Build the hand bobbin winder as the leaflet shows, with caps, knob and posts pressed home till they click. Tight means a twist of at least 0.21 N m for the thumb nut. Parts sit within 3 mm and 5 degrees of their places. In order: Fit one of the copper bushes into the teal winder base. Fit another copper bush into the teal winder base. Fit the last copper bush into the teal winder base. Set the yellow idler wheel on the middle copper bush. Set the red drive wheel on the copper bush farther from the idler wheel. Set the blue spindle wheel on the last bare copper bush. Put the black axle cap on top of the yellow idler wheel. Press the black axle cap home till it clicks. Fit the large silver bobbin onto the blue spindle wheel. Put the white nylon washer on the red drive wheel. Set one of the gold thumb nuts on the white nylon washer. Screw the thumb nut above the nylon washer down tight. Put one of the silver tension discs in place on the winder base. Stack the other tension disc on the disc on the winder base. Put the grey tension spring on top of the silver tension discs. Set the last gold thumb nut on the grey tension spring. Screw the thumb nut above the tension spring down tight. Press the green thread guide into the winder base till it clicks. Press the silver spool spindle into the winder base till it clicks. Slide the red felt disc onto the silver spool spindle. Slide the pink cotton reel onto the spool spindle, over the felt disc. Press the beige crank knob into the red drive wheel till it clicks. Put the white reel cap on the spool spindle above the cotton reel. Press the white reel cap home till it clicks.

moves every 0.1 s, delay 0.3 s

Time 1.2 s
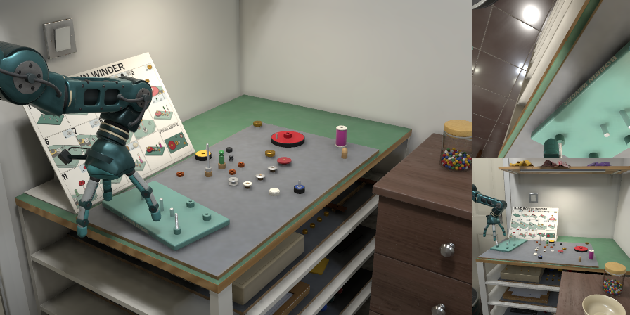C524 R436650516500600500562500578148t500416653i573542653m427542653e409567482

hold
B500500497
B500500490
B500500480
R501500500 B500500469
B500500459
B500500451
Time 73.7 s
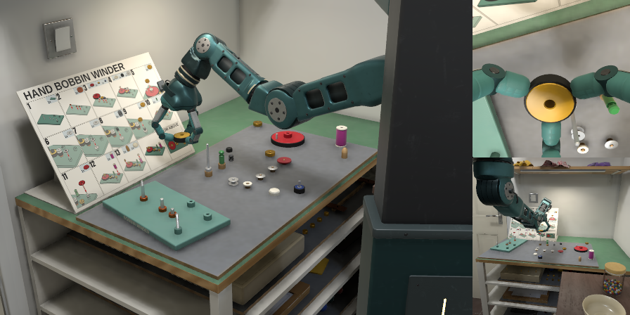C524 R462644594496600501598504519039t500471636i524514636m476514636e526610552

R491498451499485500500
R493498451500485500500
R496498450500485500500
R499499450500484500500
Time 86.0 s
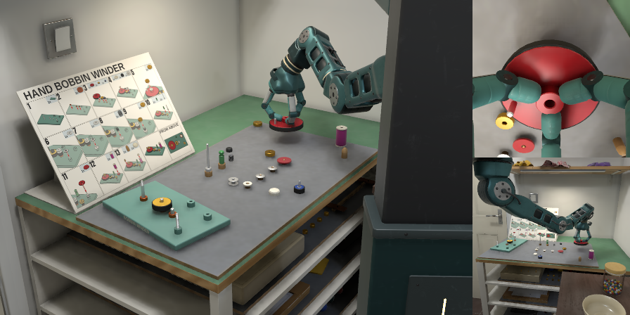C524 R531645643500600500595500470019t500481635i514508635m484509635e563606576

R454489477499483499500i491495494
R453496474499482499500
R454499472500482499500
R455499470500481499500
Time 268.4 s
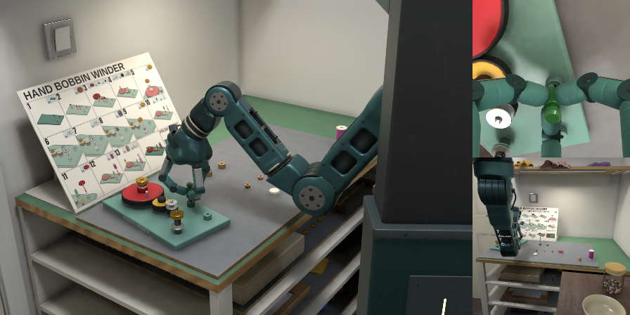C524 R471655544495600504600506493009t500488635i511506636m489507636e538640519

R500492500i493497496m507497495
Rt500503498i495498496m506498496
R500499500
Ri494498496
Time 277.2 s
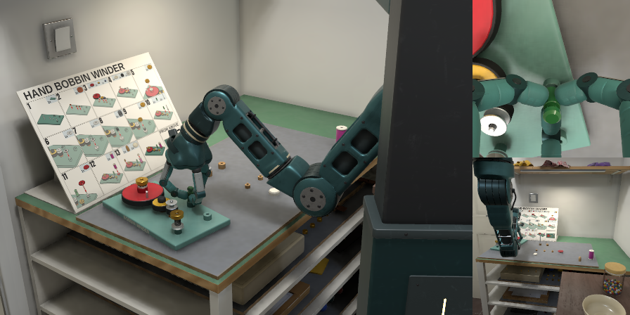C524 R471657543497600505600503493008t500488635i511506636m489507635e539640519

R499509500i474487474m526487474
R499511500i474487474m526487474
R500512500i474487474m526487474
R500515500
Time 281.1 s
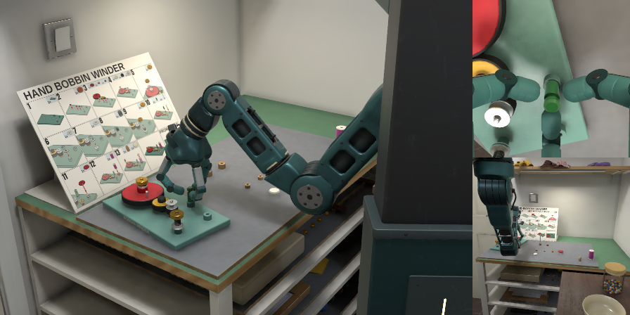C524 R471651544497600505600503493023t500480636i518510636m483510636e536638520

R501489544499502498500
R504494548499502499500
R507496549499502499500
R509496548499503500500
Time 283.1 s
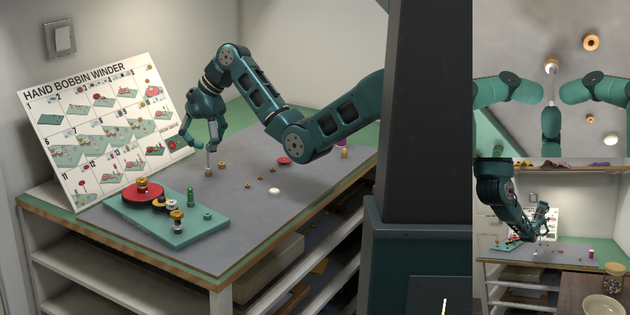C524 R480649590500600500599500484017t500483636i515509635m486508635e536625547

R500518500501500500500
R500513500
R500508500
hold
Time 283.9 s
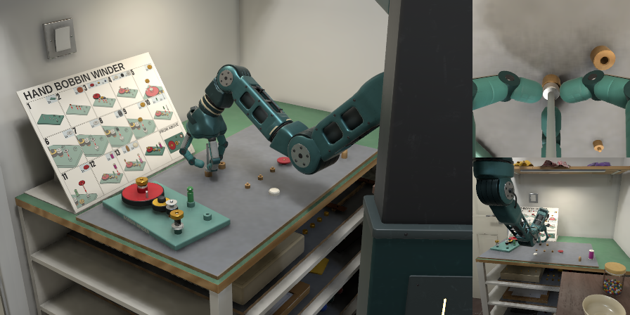C524 R480660590500600500599500484019t500482636i515509637m485509636e539629544

Rt500506500i495497500m504498501
Rm504498500
Rt500505500i495497500m505497500
Rt500504500i495497500m505497500
Rt500504500i495497500
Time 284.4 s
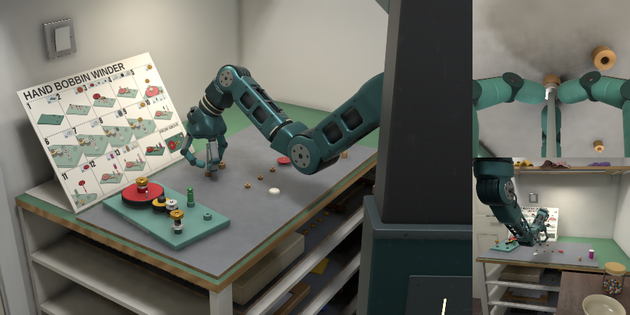C524 R480660590500600500599500484010t500487636i512507637m488507637e539629544

Rt500499500i498499500m505497500
Rt500501499i498499498m502499498
Rt500504497i494497495m505497495
Rt500507495i492495493m507496493
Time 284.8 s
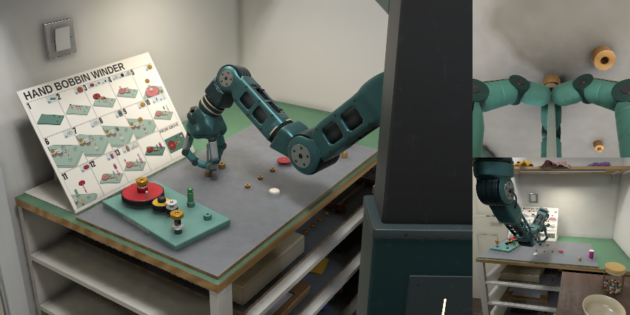C524 R480660590500600500599500484003t500490637i508505638m491505638e539629544

Rt500505497i494496495m505497495
Rm505497496
hold
hold
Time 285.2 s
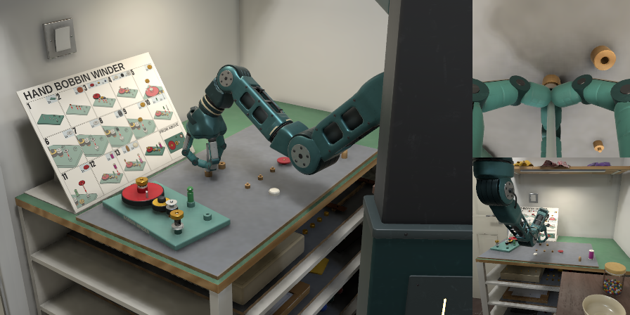C524 R480660590500600500599500484001t500491636i508504636m492505636e539629544

hold
R500486500
R499472497
R496464487500498500500
R493465474500496500500
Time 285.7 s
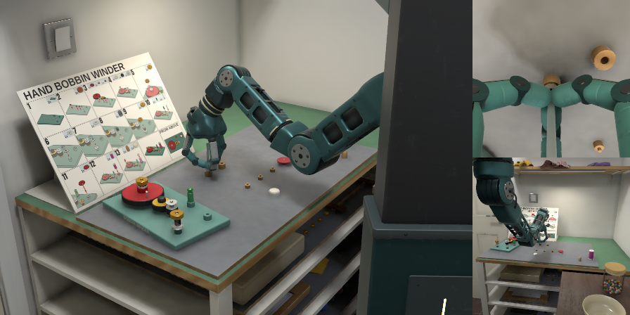C524 R480660590500600500599500484001t500491636i508504636m492505636e539629544

R490474462500495500500
R490487454500494500500t500504497i494496495m506496496
R492495451500493500500t500505496i493495494m507496495
R494497450500493501500t500504497i494496495m506496496
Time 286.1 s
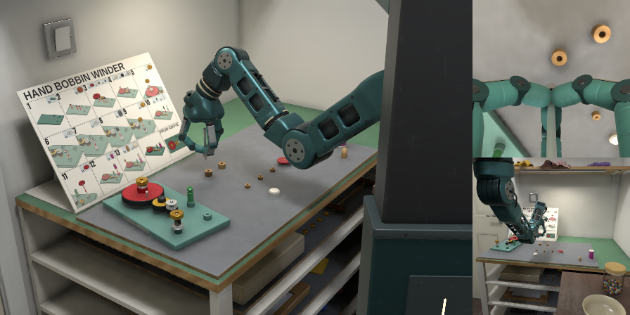C524 R478646585499600501599501487001t500491636i508504636m492505636e535626544

R498497449499493501500t500505497i493495495m507496495
R501497449499493500500t500504497i494496495m506496495
R503498450499494500500t500505497i493495495m507496495
R506499451499494501500i492495493m507495494
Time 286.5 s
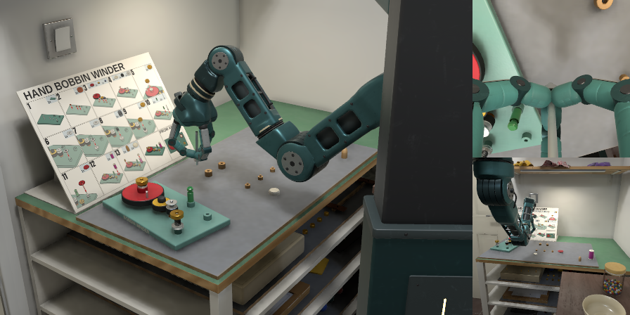C524 R474643564498600502600502497001t500491636i508504636m492505636e532630535

R512503453499493499500i493495495m506496495
R516510458499494498500i493495494m507496495
R513519472499496498500i492495494
R508524486499498498500i493495495m506496495
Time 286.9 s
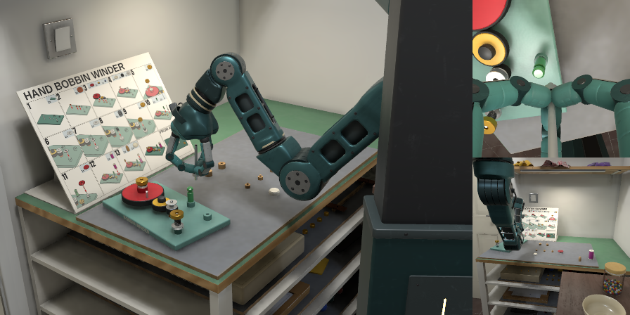C524 R476642539497600501600503508001t500491636i508504636m492505636e534637522

R503517495t500504498i494496496m505496496
Ri495496496
Ri495496496
Ri495496496
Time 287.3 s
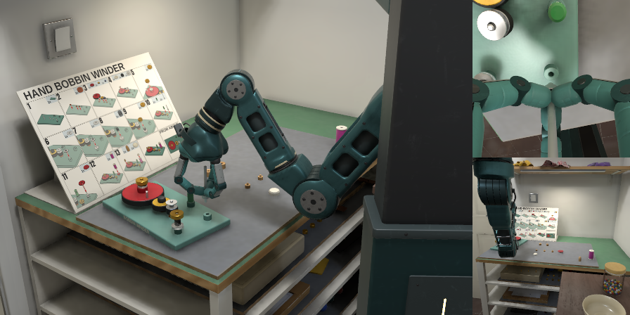C524 R481650529500600500599500513001t500491636i508504636m492505636e540642516

R500500500
R501502500
R501505500501500500500
R500505501
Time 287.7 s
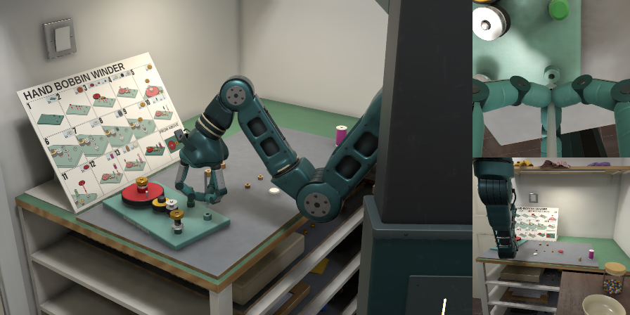C524 R481650528500600500599500513001t500491636i508504636m492505636e540642516

R500505500
R500506500
R500506500
R500505500
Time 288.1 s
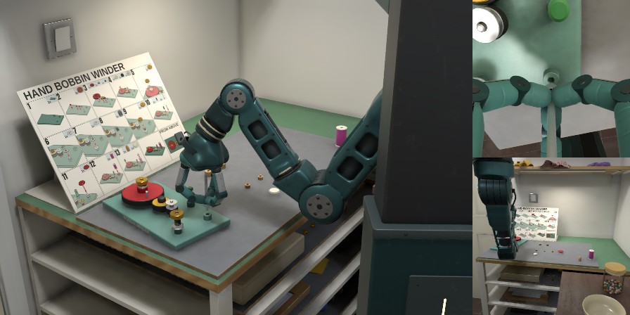C524 R481652529500600501599500513001t500491636i508504636m492505636e541642515

R500504500
R500504500
R500506500t500504497i494495495
R500506500t500505497i494495495m506496496
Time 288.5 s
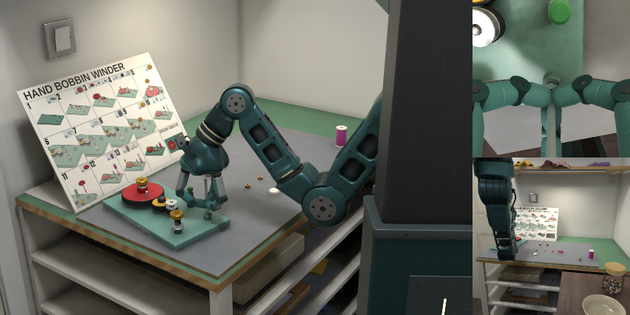C524 R481655529500600501599500513001t500491636i508504636m492505636e543643515

Rt500505496i493495494m507495495
Ri492494494m507495495
Ri492494494m507495495
Ri492494495
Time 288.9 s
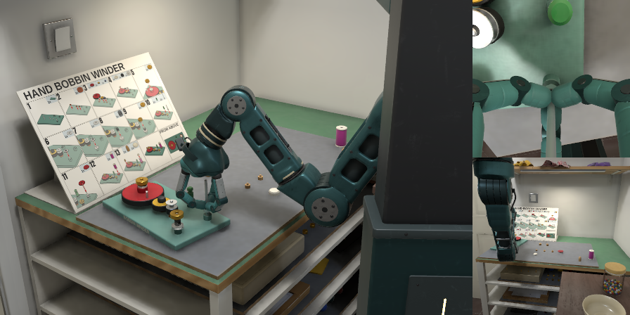C524 R481655529500600501599500513001t500491635i508504635m492505635e543644515

Rt500510493i487491489m513492490
Rt500516487i479487479m521487480
R500504500t500519483i475485473m524485474
R500505500i475485472
R500506500t500519483i475485472
R500508500i475485472
R500510500i475485472
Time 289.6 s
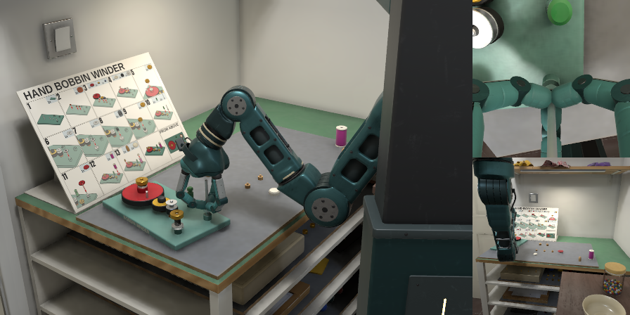C524 R481655529500600501599500513001t500492635i508504635m492505635e544644514

R500512500
R500515500
R500517500m525485473
R500515500
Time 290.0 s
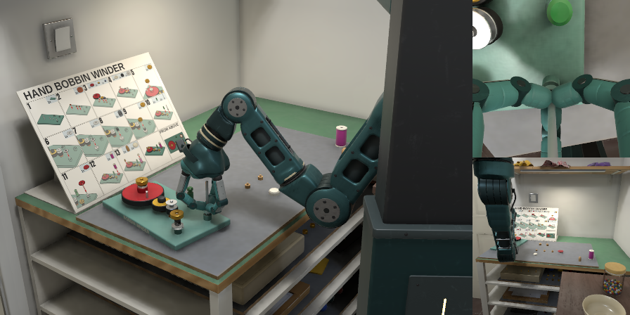C524 R481656529499600501599501513001t500492635i508504635m492505635e544644514

hold
hold
R500510500
R500506500
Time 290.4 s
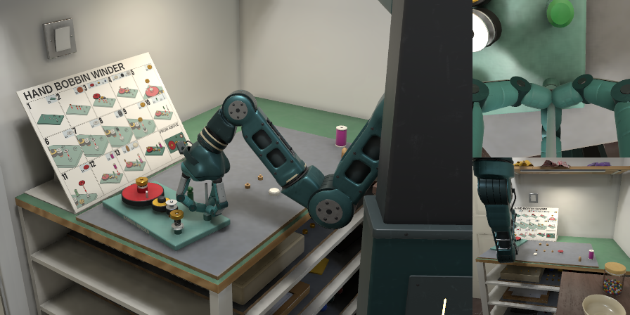C524 R481657529498600501599501513001t500492634i508505635m492505635e545645514

R500502500
R500498500
R501498500
Rt500518484i476486474m524486474
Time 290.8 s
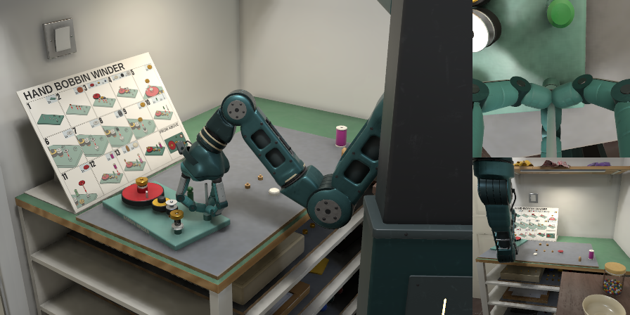C524 R481657529500600501599500513001t500492635i508504635m492505635e544644514

Ri475486473m524486473
Rt500519482i475485471m525485471
Rt500515487i479488479m521488479
R500498500t500505496i492495494m508495494
Rt500499500i500500501m500500501
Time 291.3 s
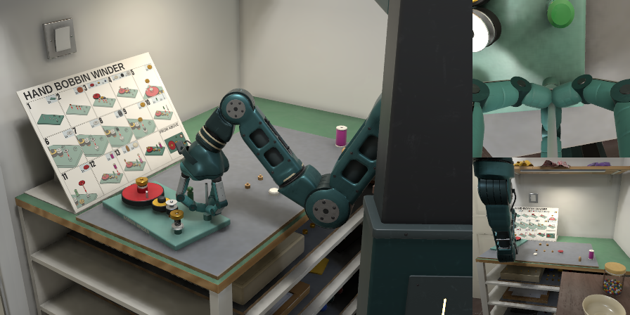C524 R481657529500600501599499513001t500492635i508504636m492505636e544644514

Rt500498500i501501500m499501500
Rt500498500i502501500m498501500
Rt500498499i502501499m498501499
Rt500495500i505503499m495503499
Rt500489501i510506500m491505500
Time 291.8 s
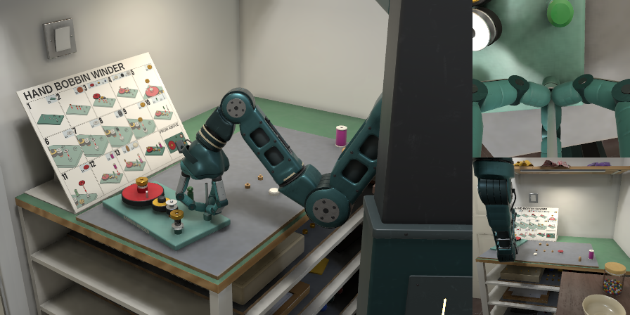C524 R481657529500600501599500513004t500489636i509505637m491505637e544644514

Rt500484502i514508500m487508500
Rt500483501i515509500m485509500
Rt500488501m489506500
hold
Rt500498500
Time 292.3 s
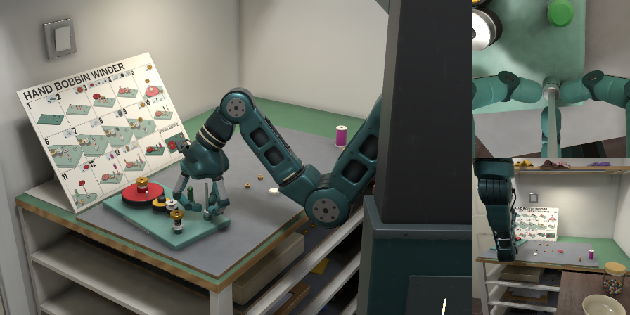C524 R481657529500600501599500513029t500476637i520511636m481511636e544644514

Rt500500499
hold
hold
hold
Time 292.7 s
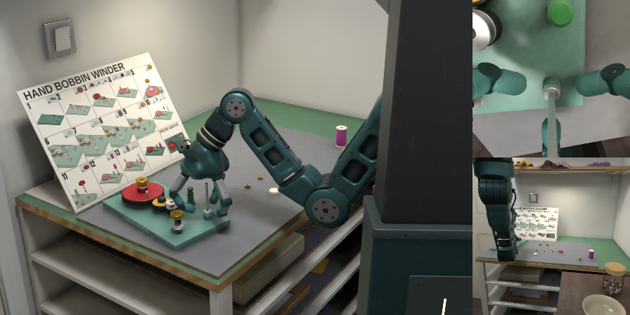C524 R481657529500600501599500513048t500468636i528516636m472516636e544644514

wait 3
R500497500
R500487500
R499475500
R496467501500500502500
R492463501500500504500
R486459505500502507500
R482458511500503510500
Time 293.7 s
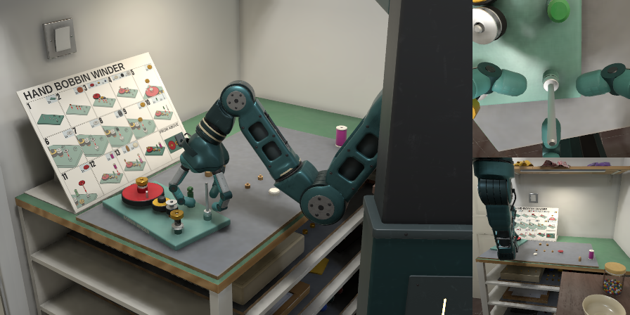C524 R481649529500600501599500513048t500468636i528516636m472516636e538641516

R490474527501506507500
R502493542501509503500
R511506549500510500500
R517511550500510498500
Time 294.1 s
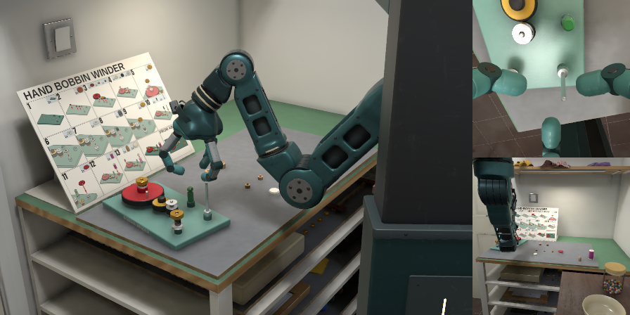C524 R475632532488599501599512510048t500468636i528516636m472516636e530634522

R520514549500510497500
R522514547500510497500
R525513545500510498500
R528513544500510498500
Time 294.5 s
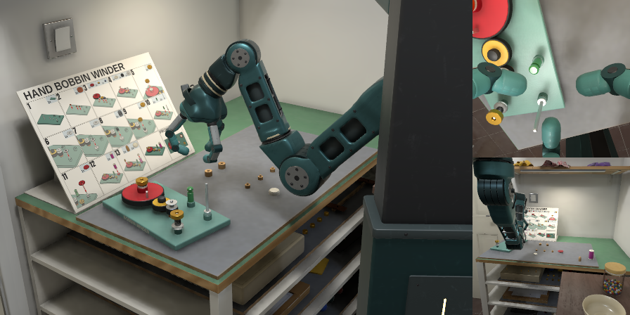C524 R479634551489599503599511497048t500468636i528516636m472516636e534634530

R530513543500511498500
R532514541500510498500
R534514539499510498500
R536514537499510498500
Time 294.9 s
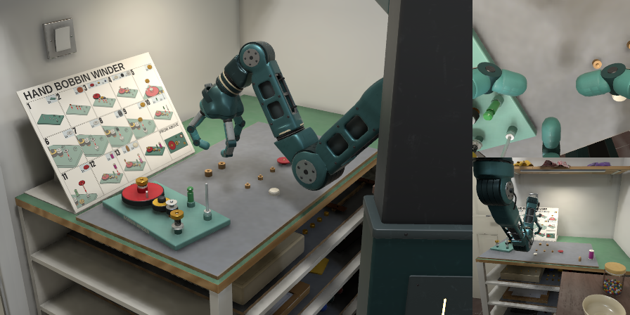C524 R491641573494600503598507479048t500468636i528516636m472516636e544635539

R538514535499510498500
R540514534499510498500
R542514531499510498500
R541515528499510498500
